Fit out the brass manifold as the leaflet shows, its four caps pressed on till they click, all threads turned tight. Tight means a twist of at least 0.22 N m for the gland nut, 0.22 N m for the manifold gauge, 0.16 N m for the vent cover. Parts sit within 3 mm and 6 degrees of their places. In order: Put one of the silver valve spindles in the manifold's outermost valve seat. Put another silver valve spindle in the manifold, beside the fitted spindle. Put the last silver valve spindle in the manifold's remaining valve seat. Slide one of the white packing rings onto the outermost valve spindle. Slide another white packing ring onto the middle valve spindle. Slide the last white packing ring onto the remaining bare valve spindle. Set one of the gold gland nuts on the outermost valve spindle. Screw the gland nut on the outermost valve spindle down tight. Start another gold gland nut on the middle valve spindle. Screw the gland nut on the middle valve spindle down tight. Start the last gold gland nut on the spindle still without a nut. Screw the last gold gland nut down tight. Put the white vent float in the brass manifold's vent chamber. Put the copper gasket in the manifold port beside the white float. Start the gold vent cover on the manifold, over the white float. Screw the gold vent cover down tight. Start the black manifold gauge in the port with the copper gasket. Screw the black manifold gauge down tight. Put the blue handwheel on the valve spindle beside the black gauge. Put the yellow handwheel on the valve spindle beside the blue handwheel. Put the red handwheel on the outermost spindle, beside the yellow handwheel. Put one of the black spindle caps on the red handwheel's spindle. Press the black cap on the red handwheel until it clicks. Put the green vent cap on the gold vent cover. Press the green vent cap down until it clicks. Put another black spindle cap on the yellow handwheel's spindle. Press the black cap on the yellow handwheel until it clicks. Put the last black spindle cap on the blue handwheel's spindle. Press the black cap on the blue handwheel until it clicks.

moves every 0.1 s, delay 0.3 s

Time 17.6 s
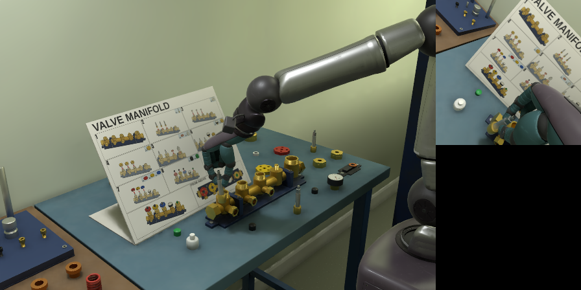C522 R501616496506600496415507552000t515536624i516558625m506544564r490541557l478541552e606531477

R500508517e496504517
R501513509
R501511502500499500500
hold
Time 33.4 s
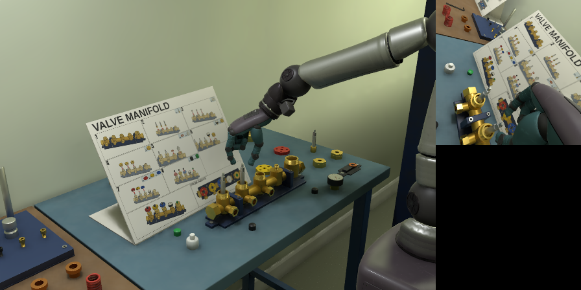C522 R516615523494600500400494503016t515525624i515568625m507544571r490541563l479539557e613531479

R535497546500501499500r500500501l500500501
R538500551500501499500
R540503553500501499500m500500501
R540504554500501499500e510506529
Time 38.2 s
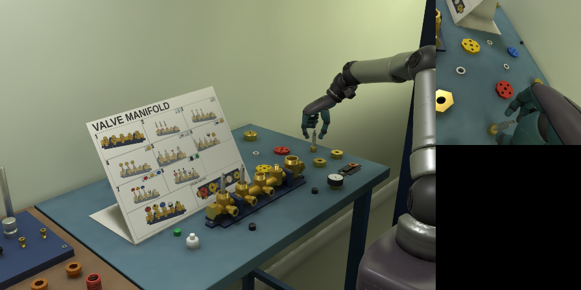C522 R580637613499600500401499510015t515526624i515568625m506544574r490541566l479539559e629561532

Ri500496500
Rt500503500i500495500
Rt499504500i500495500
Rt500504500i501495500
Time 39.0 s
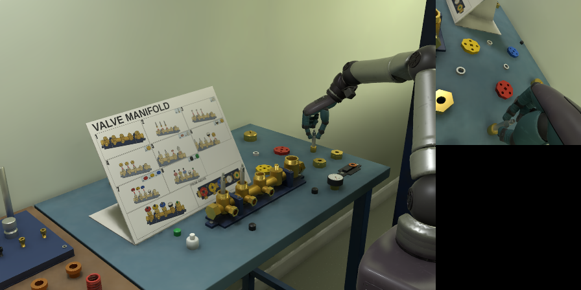C522 R580637613499600500401499510002t515534625i516558626m506544574r490541566l479539559e629561532

R500497499i502490496m500500497r500500497l501500497
R500490499t501512496i502490496m500500497r500500497l501501497
R499482497m500500497r500500497l501500497
R496475493500500499500t501511497m500500497r500500497l500500498
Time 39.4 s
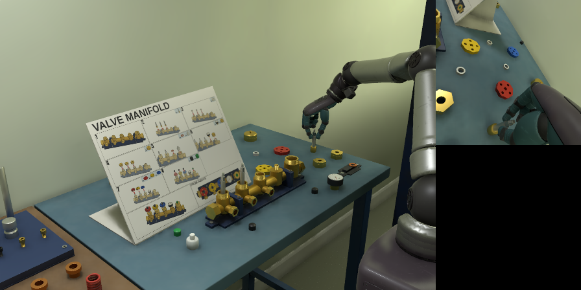C522 R580637613499600500401499510000t515535624i516557625m506544572r490541564l479539557e629561532

R492473487m500500497r500500497l500500498
R484473477500499499500
R477475466500498499500m500500497r500501497l500501498
R470476456500498498500
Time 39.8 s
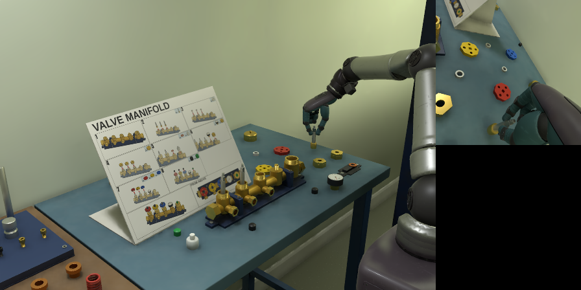C522 R580633613500600500401500510000t515535624i516557625m506544569r490540560l479539554e629559531

R466479449500498498500m500500497l500501499
R463481445500498498500m500500497r499501499l500501499
R462482444500498498500
R461483444500498498500
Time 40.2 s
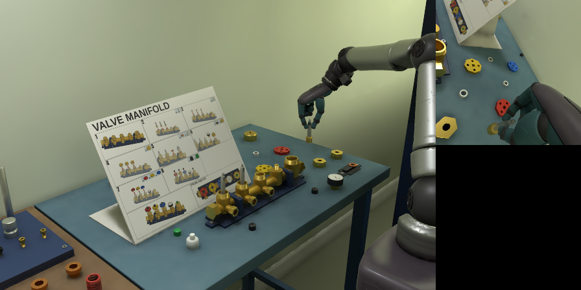C522 R573624603501600500400501509000t515535624i516557625m506544566r490541557l479540552e626551523

R462483444500497498500
R462484444500497498500
R463484444500498498500
R462486444500498498500
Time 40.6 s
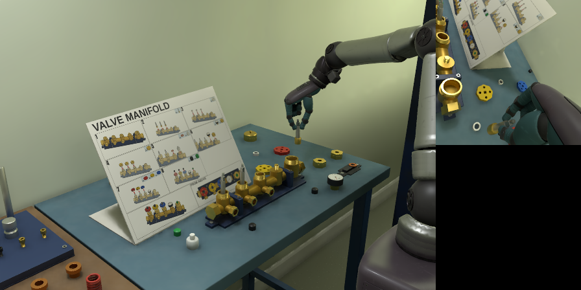C522 R560618584504600500400504506000t515535624i516557625m506544563r490542556l478541551e621541509

R463487443500498498500
R463489443499497498500
R464491443499497498500
R467495446499498498500
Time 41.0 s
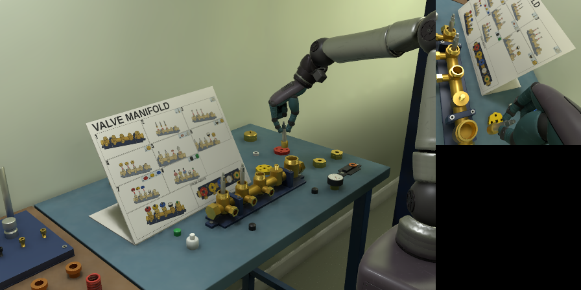C522 R544612562507600501400507503000t515535624i516557625m506544563r490542556l478541551e616534493

R471499452500498498500
R477505460t502511497m500501500r500501499l500501500
R483510471500499499500
R491515482
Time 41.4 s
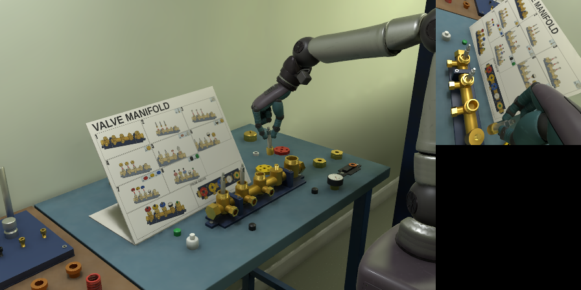C522 R533610545509600500400509500000t515535624i516557625m506544563r490542556l478541551e614532486

R496516491
R499512496
hold
hold
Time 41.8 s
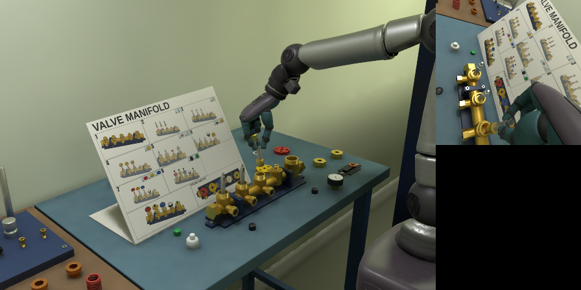C522 R526613533511599500401511499001t515535624i516557625m506545563r490543556l478542551e612532484

hold
hold
hold
R502499500
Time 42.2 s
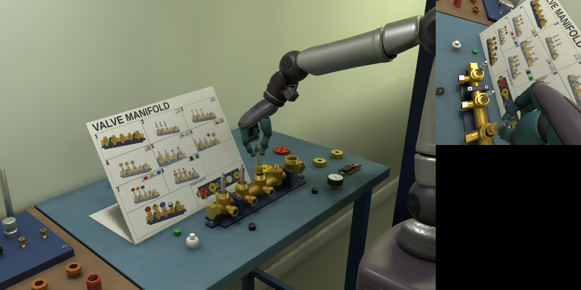C522 R526616533511599500401511499001t515535624i516557625m506545563r490543556l478542551e612532484

R503499501
hold
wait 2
R501499500500494500500
R501499500500488500500
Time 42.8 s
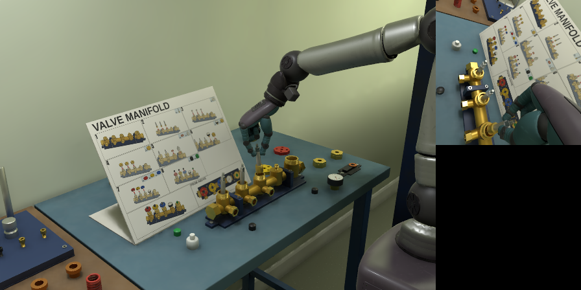C522 R526616533511599500401511499001t515535624i516557625m506545563r490543556l478542551e612532484

R502499500500485500500
R502498500500486500500
R502499500500490500500
R501499499
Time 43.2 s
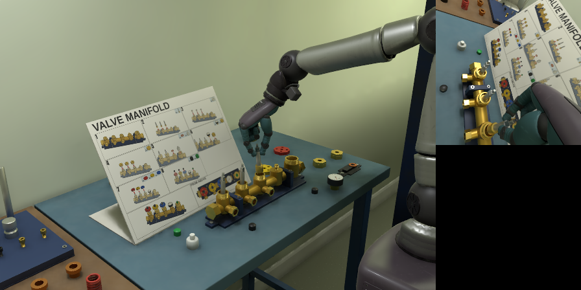C522 R526616533511599501401511488001t515535624i516557625m506545563r490543556l478542551e612532487

hold
hold
hold
hold
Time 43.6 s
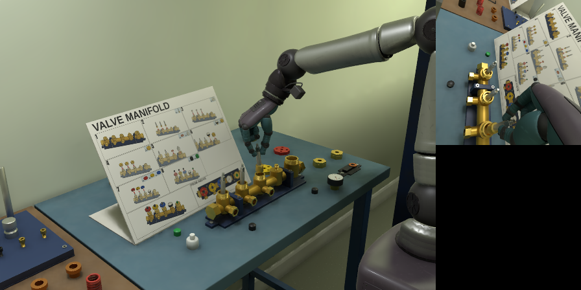C522 R526616533511599502403511479001t515535624i516557625m506545563r490543556l478542551e612533489

R502500500
R503502500500500499500
R503504500
R502504500
R501503499
R500502499
R499501499
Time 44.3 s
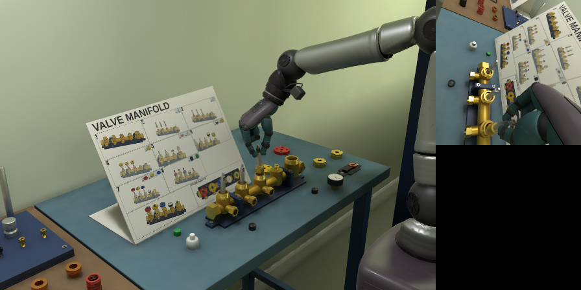C522 R527617533512599502403512479001t515535624i516557625m506545563r490543556l478542551e612533490

R499501499
R501501500500500503500
R504503500499501505500
R506504501499501506500t503511496i501490497
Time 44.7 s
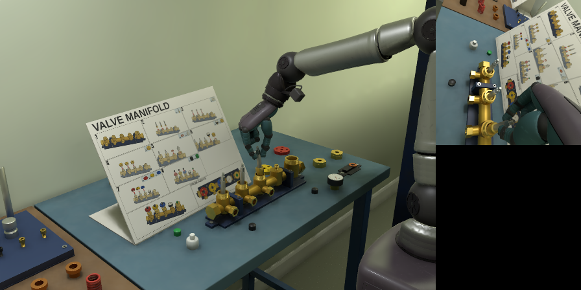C522 R526618533512599502403512479001t515535624i516557625m506545563r490543556l478542551e611533490

R506505501499500506500
R506505501499500506500e508500502
R505505500499500506500
R505506500499500505500t500510497i502488496
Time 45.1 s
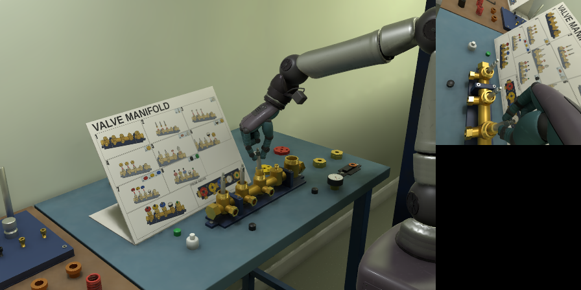C522 R527619534507600501402507480000t516536624i516558625m506545563r490543556l478542551e613533490

R503506500
R502506500
R502506500500500501500
R502506499
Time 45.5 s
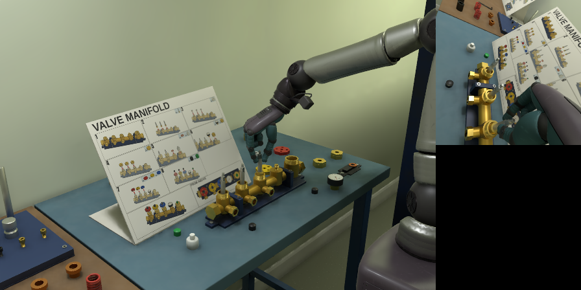C522 R528621534501600500402501480000t517536624i516558626m506545563r490543556l478542551e615533490

R502505499
R501503499
hold
Rt499510496
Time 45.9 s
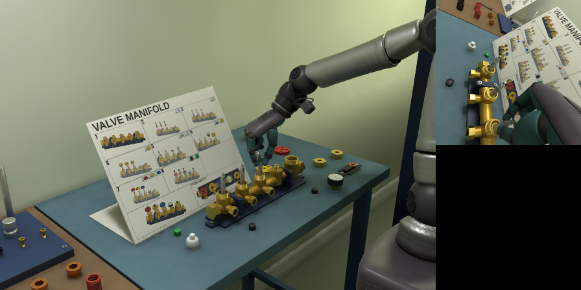C522 R528624534499600500402499480001t517536624i516557625m506545563r490543556l478542551e615534492

hold
hold
R501500500t499509497i501491497
R501499500t500504499i501496499
R501497500t500499500i500501500
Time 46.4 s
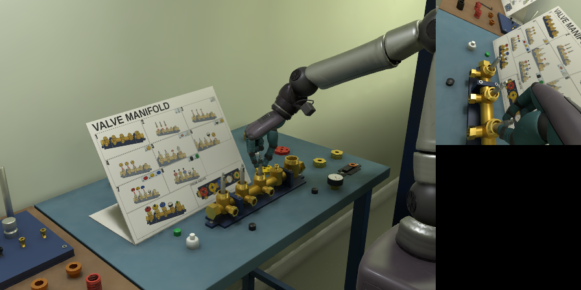C522 R528624534499600500402499480001t516536624i516557625m506545563r490543556l478542551e615534492

R501495500t500497500i500503500
R501489500t500496500i499504500
R501482500t499491500i499510499m500498503r500499504l501498502
R501479500t499493501i499508500m500499503l500499503
R501480499m500499507r500498507l501498506
R501486499m500501505l500499504
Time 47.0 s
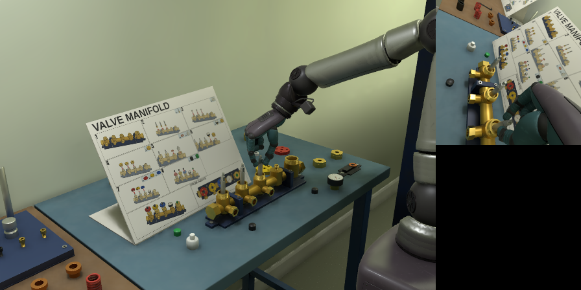C522 R528622534499600500402499480006t516532624i516561626m506545563r490543556l478542551e615533490

Rm500500503r500500503l500500502
Rm500500502r500500502l500500502
R501499500m500500502r500500502
Rm500500502r500500502
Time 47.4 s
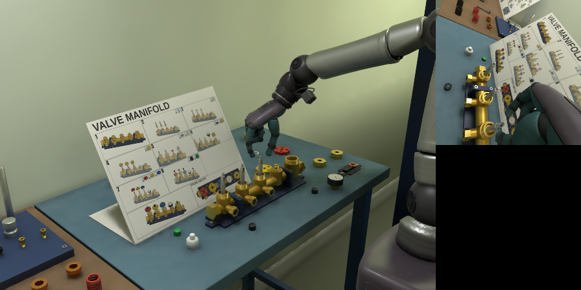C522 R528616534499600500402499480016t515525625i515569626m506544570r490540563l478540557e615532487

Rm500500502
Rt500496501i500505501r500500501l500500501
Rt499485502i499517502m500500502
Rt500472500i500525500l501500501
Rt500470498i501529497
Rt500478496i501520496m500500501
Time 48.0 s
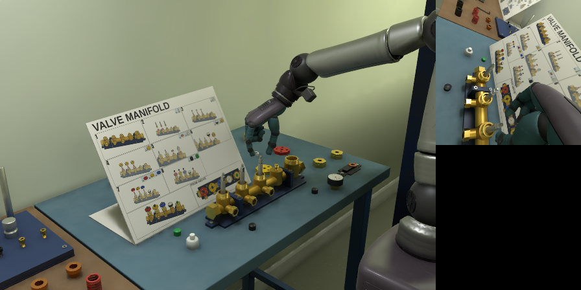C522 R528616534499600500402499480020t515523625i515572626m506543573r490541566l478540559e615532487

hold
hold
hold
hold
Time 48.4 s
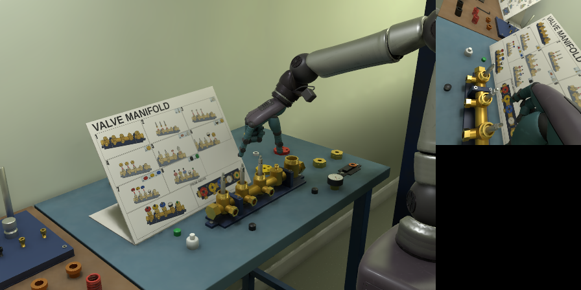C522 R528616534499600500402499480067t515491624i515603625m506543574r490541566l479540559e615532487

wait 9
R504503510499500500500t500508502i500496501
R507506522498501501500t501516500i500489500
R511511536497502501500t500517497
R514514546496502502500t500512492i500494497
R516517554496503502500t501512484i500491486
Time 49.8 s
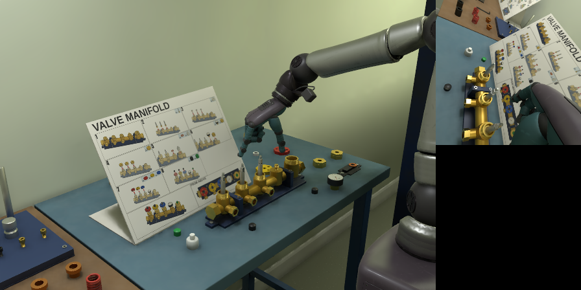C522 R528616534499600500402499480066t515490623i515600626m506543574r490541566l479540559e615532488

R517520559495503502500t501511487i501489483
R514523561495503502500t501512491i501490486
R510525560495503502500t500504497i501491494
R502527554496503501500t500505499i500497499
